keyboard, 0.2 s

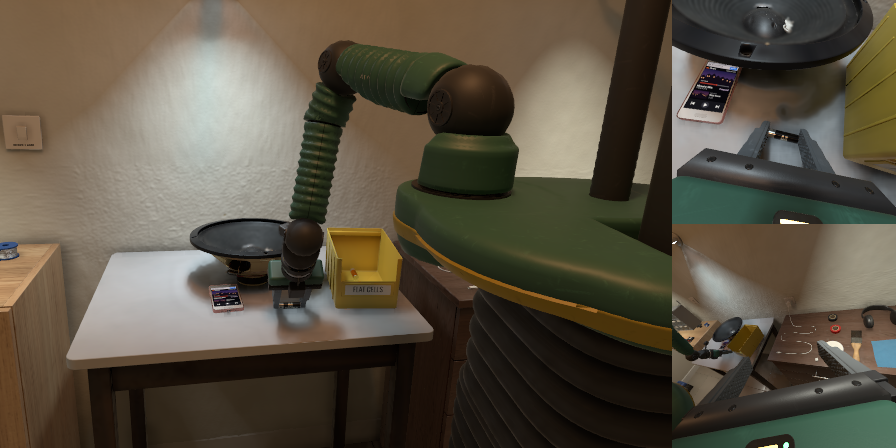R 731 61 1051, -60 53 60, 76 16 63, 110. L -79 505 1092, -13 78 61, 98 0 21, 49. Base. Camera 513, 1 28 96, 100 -5 0

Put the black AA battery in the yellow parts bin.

L> r10 x10
